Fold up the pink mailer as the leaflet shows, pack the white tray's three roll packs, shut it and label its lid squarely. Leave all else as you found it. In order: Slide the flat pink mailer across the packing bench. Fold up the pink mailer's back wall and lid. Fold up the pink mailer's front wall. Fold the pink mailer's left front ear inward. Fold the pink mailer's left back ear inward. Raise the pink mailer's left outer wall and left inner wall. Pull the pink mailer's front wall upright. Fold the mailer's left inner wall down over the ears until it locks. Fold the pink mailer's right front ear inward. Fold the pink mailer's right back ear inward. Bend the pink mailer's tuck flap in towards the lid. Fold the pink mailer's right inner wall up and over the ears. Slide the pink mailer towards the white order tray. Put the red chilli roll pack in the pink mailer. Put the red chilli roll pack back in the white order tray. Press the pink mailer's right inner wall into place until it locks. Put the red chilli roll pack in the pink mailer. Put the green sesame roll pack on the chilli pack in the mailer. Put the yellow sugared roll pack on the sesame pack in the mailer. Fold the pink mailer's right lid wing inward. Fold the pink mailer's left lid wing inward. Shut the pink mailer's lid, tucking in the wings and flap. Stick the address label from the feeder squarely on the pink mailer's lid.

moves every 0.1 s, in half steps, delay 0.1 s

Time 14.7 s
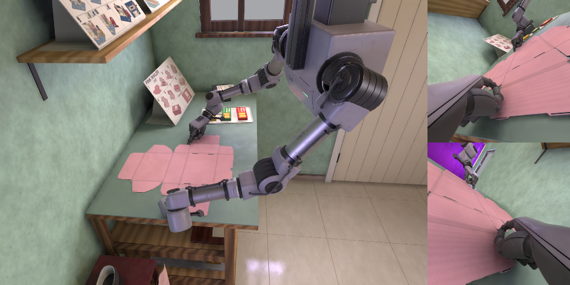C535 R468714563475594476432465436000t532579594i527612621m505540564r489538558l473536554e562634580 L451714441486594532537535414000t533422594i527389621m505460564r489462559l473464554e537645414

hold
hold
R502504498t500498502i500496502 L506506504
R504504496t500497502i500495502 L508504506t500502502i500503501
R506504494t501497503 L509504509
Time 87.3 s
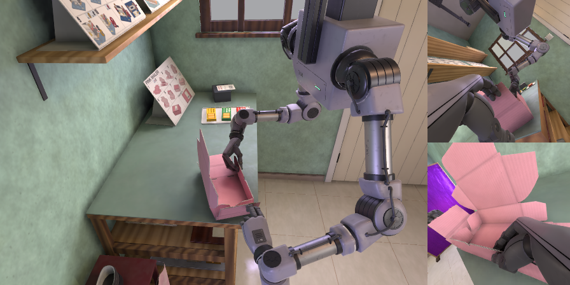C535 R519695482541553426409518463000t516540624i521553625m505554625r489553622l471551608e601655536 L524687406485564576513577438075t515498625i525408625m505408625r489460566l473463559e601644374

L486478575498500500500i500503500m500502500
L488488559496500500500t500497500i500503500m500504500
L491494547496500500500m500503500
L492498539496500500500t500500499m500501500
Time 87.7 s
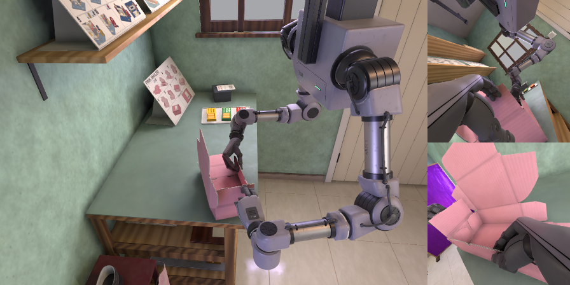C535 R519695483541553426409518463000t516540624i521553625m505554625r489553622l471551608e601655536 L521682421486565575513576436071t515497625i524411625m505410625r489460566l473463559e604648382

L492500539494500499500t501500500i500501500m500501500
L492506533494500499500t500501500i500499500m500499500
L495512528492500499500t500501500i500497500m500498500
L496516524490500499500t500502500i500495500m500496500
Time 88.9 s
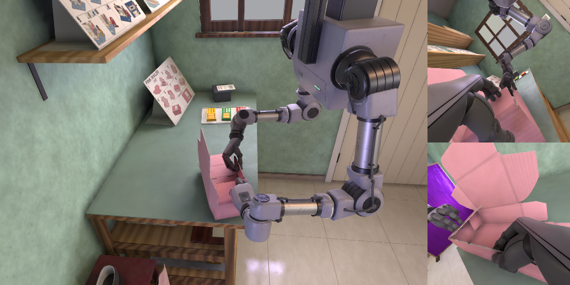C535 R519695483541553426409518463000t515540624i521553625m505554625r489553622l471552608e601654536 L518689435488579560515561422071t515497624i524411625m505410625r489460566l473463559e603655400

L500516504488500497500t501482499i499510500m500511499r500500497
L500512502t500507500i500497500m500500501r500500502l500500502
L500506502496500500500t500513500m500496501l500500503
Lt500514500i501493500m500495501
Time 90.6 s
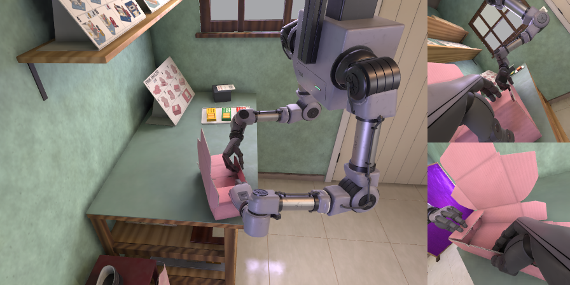C535 R519695482541553426409519463005t515536624i521555625m505556625r488556622l470554608e601655536 L518692435489584554516555418069t515495624i524412625m505411625r489460566l473463560e602656404

Rt500491500r499507500l498508501 Lm500502500
Rt500494500l499506500
Rt500500501 Lm500502500
R500496502t500503500i500501500m500501500
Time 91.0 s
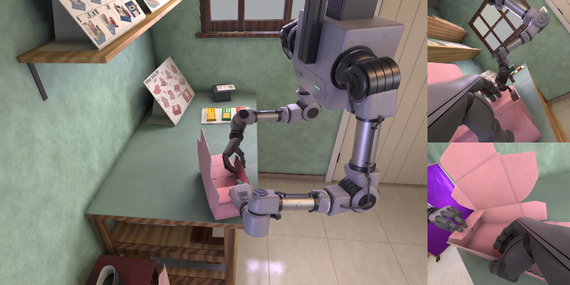C535 R519695482541553426409519463024t515525624i522564625m505564625r488565622l468565609e601655536 L518692435489584554516555418068t515495624i524412625m505411625r489460566l473463560e602656404

R496474516501494508500t500503500
R493454531502488516500
R490456535504484523500t500502500
R487472529505482527500 Lm500502500
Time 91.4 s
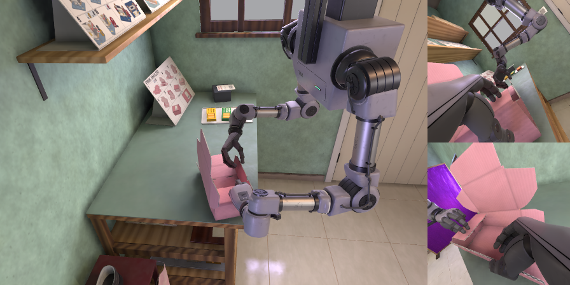C535 R518690485541556428410514459023t515527624i522565625m505565625r488565622l468566609e601654540 L518692435489584554516555418068t515495624i524412625m505411625r489460566l473463560e602656404

R488484521505480531500
R486486519505480531500
R488488519505480531500
R488490519505480531500
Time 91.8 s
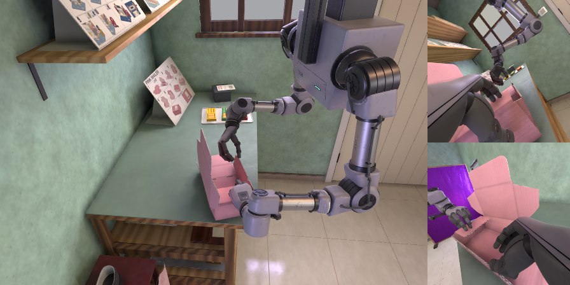C535 R515686492537568437416495446021t515529624i522565625m505565625r488565622l468566609e597654549 L518692435489584554516555418068t515495624i524412625m505412625r489460566l473463560e602656404

R488492519505478531500 Li500500501
R488490519505480531500
R488490519505480531500
R488492519505480531500
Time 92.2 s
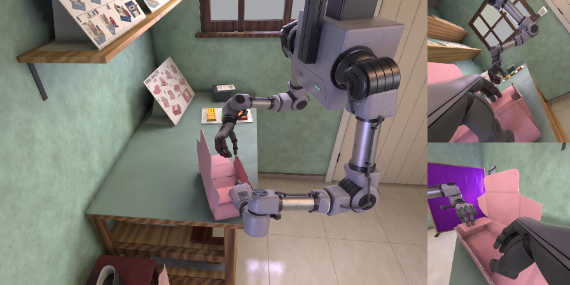C535 R512685495530577443426482435021t515529624i522565625m505565625r488565622l468566609e594653556 L518692435489584554516555418068t515495624i524412626m505412625r489460566l473463560e602656404

R488492519505480531500 Li500500499m500501500
R488492519505480529500
R490492519505480531500 Li500499499
R488492519505480531500
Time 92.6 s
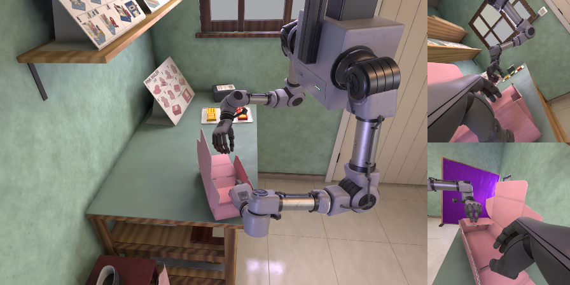C535 R509683500519585451444468423021t515529624i522565625m505565625r488565622l468566609e590651563 L518692435489584554516555418068t515495624i524412625m505412625r489460566l473463560e602656404

R490492519505480531500
R484492518505478529500t500501500i500499500m500499500r500498500
R464492514500474522500t500504500i500495500m500496500r500494500l501497500
R442490512492470515500t500504500
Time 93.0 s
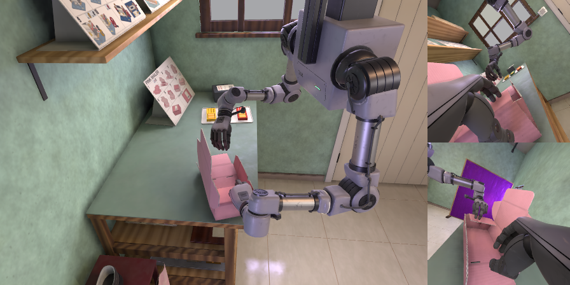C535 R506681504508589456464461415020t515530624i522564625m505564625r488564622l468565609e587649569 L518692435489584554516555418068t515495624i524411625m505412625r489460566l473463560e602656404

R427488510489468511500t500504500i500495500m500496500r501494500l501496500 Lm500500501
R425488510491468509500t500504500i500495500m500496500r501494500l501497500
R427486506491468509500t500504500i500495500m500496500r501494500l501497500
R425486504491466511500t500504500i499495500m500496500r501494500l501497500 Lm500501500
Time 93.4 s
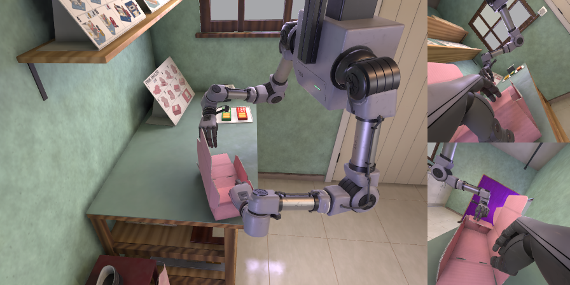C535 R493679506510587452484454413010t515534624i521558625m505559625r488557622l469561609e568649569 L518692436489584554516555418069t515495624i524411625m505411626r489460566l473463560e602656404

R422486500491466511500t500504500i499495500m500496500l501497500
R420486492491466509500t500504500i500495500m500496500l501497500
R425484468493468507500t500504500m500495500l501497500
R434482443497472506500t500501500i500498499m500500501l501496500 Lm500502499
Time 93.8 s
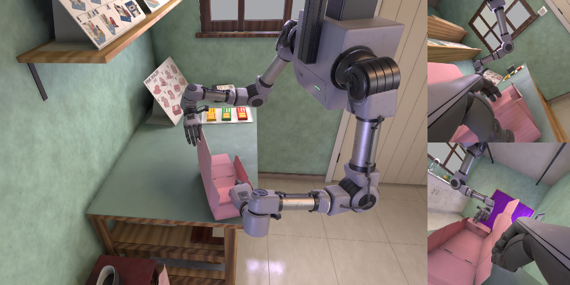C535 R476676505517584449512447416000t515540624i521552626m505554625r489551622l470557609e544647559 L518692436489584553516555418069t515495624i524411625m505411626r489460566l473463560e602656404

R464488418500482504500t501510497i499494498m500498499l501496500
R496494403502492502500t502522491i499488495m500495497
R526502402t503525489i499486494m500493497
R541502412500500500500t502514495i499490496m500497499
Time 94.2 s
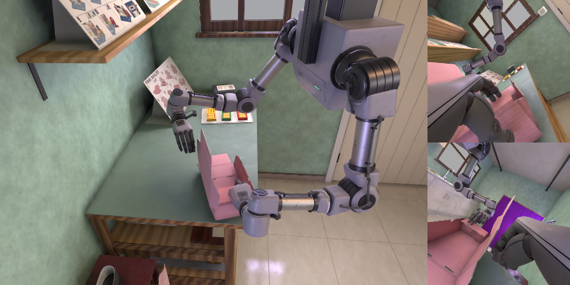C535 R470674488521584450523446419000t514544623i521551626m505551624r489551622l471553609e530645540 L518692435489584553516555418069t515495624i524411625m505411625r489460566l473463560e602656404

R544500446t502504499i500495498m500499500
R536498484500500500500t501500499i500497499m500501500
R522498504m500501500
Ri500497499m500499500 Lm500502501
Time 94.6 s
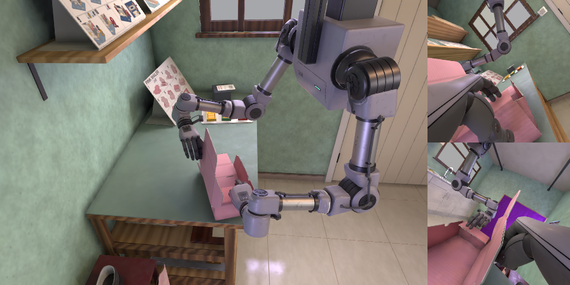C535 R477674478521584450523447419000t514543624i521552626m505552625r489551622l471552609e538649532 L518692435489584554516555418069t515495624i524411625m505411625r489460566l473463560e602656404

Rm500499500 Lm500501501
hold
R502500500i500498499
R514500501
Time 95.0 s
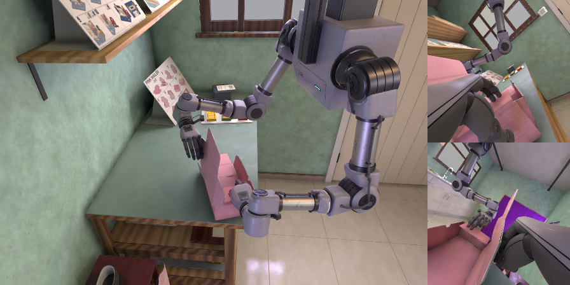C535 R478674479521584450523446419000t514542623i521551626m505551625r489551622l471552609e539650532 L518692435489584554516555418069t515495624i524411625m505411626r489460566l473463560e602656404

R526500505
R533502508
R531502507
R522502504
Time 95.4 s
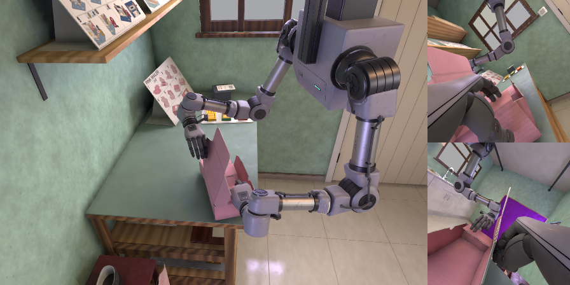C535 R483674480520584450523447419000t514542623i521552625m505551625r489551622l471552609e543652534 L518692435489584554516555418069t515495624i524411625m505411626r489460566l473463560e602656404

R505500507
R480498538t500497500i500503500m500504500r500504500l499504501
R460496576t500488501i501510501m500511501r499513501l497512501 Lm500502499
R463498605500502500500t500482501i501515501m500513500r498517500l497515500
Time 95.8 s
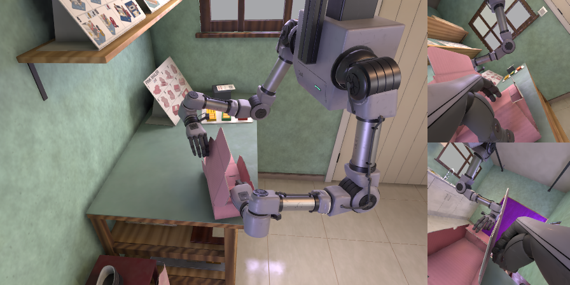C535 R483674485521584450523446419000t514540623i521553625m505554625r489554622l470555610e544652537 L519692435489584553516555418069t515495624i524411625m505411626r489460566l473463560e602656404

R488504611502506498500i501515500m500512500l498510500
R530516596504516496500m500509500r499507499l499507500
R562524577507528493500t501498500l499504500
R581528551509534491500
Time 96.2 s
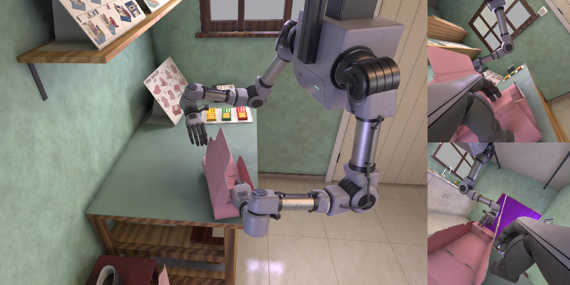C535 R483675506518585451516448416030t514524624i522569626m505569625r487569622l467569610e544648557 L518692435489584554516555418068t515495624i524411625m505412625r489460566l473463560e602656404

R583524529509536491500 Lm500502501
R578520508509536491500
R571516495509536491500
R562512484509538491500
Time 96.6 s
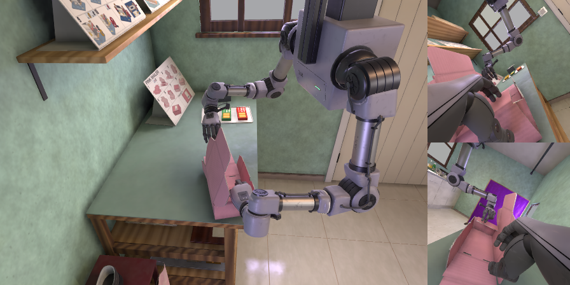C535 R499680511511588453490454412031t515524624i523570626m505570625r487570622l467571610e568646576 L518692435489584554516555418068t515495624i524411625m505412625r489460566l473463560e602656404

R555508478507538489500
R545504473505536486500 Lm500501500
R539502472502534482500
R533502473500532478500
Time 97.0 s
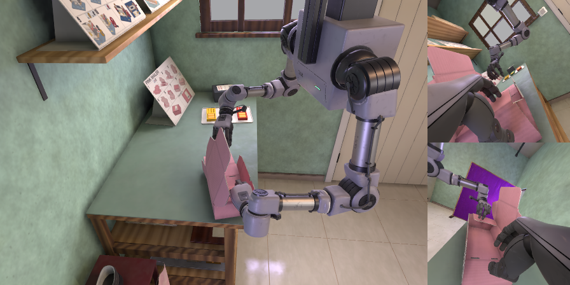C535 R509682508507589455466460415031t515524624i523570626m505570625r487570622l467571610e587644577 L518692435489584554516555418069t515495624i524411625m505412626r489460566l473463560e602656404

R527504475497528476500
R523504476495526471500
R520504478493524469500
R516502480491522471500
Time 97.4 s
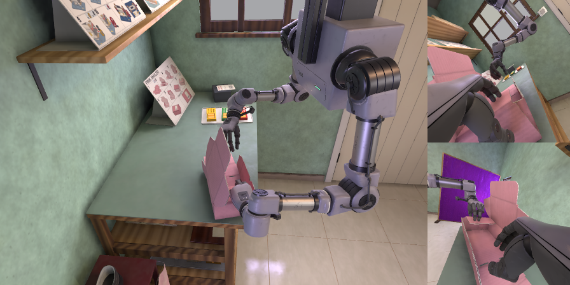C535 R515682501515586451440468427031t515524624i523570626m505570625r487570622l467571610e598647568 L518692435489584554516555418069t515495624i524411625m505411626r489460566l473463560e602656404

R514502479491522471500
R512504481489520469500
R512504481489520469500
R512504483489520469500 Lm500502499
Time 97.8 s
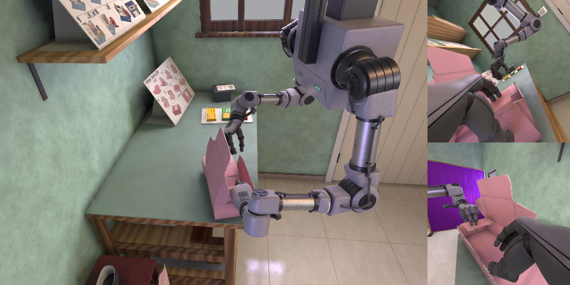C535 R518682497523579443425477438031t515524624i523570626m505570625r487570622l467571610e603649561 L518692435489584554516555418069t515495624i524411625m505411626r489460566l473463560e602656404

R512502481489520469500
R512502481487520468500
R512502481487520468500
R512504483487520468500
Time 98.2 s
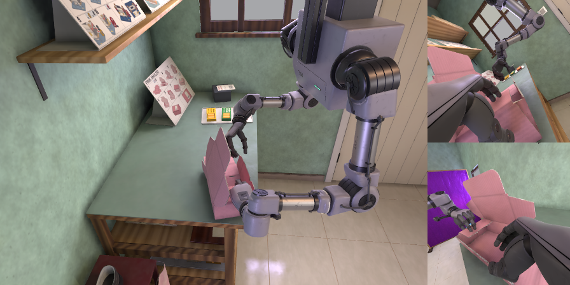C535 R521682493532566432412493452031t515524624i523570626m505570625r487570622l467571610e606650555 L518692435489584554516555418069t515495624i524411625m505411625r489460566l473463560e602656404

R512504483489520471500
R507502489494512481500 Lm500502501
R502500496
Lm500502501
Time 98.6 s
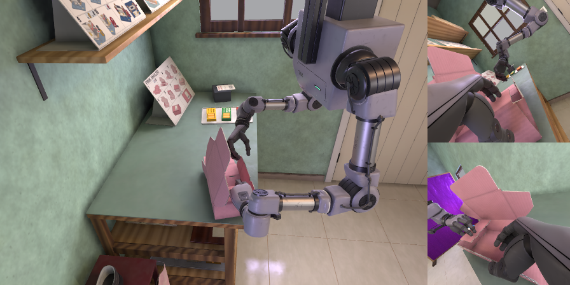C535 R523683489534556424408505462031t515524624i523570626m505570625r487570622l467571610e610650550 L518692435489584554516555418069t515495624i524411625m505411625r489460566l473463560e602656404

R500500502500500500500
hold
R502502498t500502500i500498500m500498500r500498500l500498500
R505514492500502504500t500504499i500497499
R510526485499504510500t500501500i500498500r500499500
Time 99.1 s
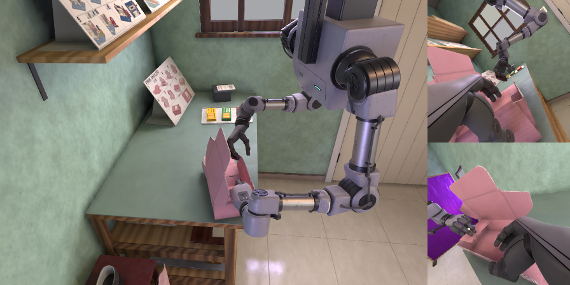C535 R523683490534556424408506462030t515524624i523570626m505569625r487570622l467570610e610650550 L518692435489584554516555418068t515495624i524411625m505412626r489460566l473463560e602656404

R512534481497506512500
R512534481497506512500i500499500m500498500r500498500l500498500 Lm500501499
R504532484t500503500i500496500m500496500r500496500l501496500
R497528486t500504500
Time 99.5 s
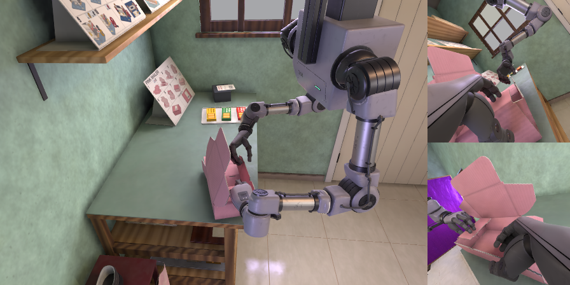C535 R525689486527557422406498465027t515525624i522568626m505567625r487568622l467568610e614649543 L518692435489584554516555418069t515495624i524411625m505412626r489460566l473463560e602656404

R495528485t500501500i500499500m500499500
R495526487t500506499i500496499m500498499
R497516492t500500501i500499500m500499500
Rt500501500i500499500m500499500
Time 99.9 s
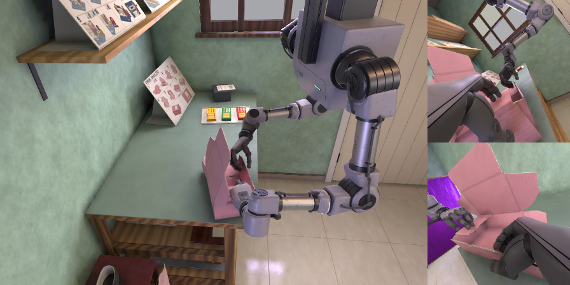C535 R525695483527557422406497466020t515529624i522564625m505564625r488564622l468565610e613650539 L518692435489584554516555418069t515495624i524411625m505411625r489460566l473463560e602656404

Ri500501500
Rt500502500i500498500m500499500r500498500l501497500 Lm500501501
Rt500504500i500496500m500495500r500495500l501494500
Ri500496500l501494500
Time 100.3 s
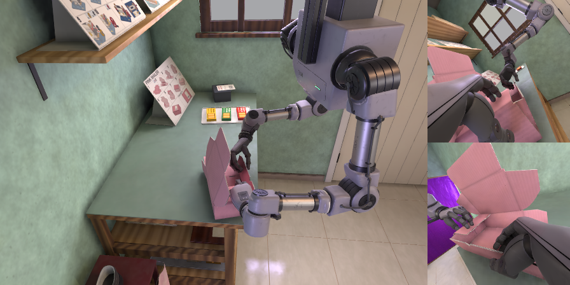C535 R524695483527557422406497466017t515531624i522562625m505563625r488563622l469563610e613650538 L518692435489584554516555418069t515495624i524411625m505411625r489460566l473463560e602656404

Rt500504500i500495500m500495500r500495500l501494500
Rt500504500i500495500m500495500r500495500l501494500
Rt500504500i500495500m500495500r500495500l501494500
Rt500504500i500495500m500495500r500495500
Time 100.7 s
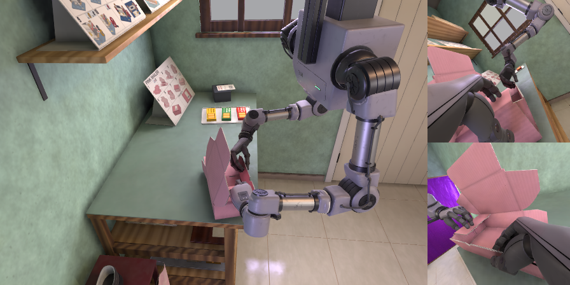C535 R524695483527557422406497466005t515536624i521556625m505556626r488557622l470555610e613650538 L518692435489584554516555418069t515495624i524411625m505411626r489460566l473463560e602656404

Rt500504500i500495500m500500499r500495500
Rt500504499i500497499m500498499r501494500l500498500
Rt501515494i499493496m500495497r500497499l501498500
Rt503525489i499488494m500492497r500495498 Lm500502499
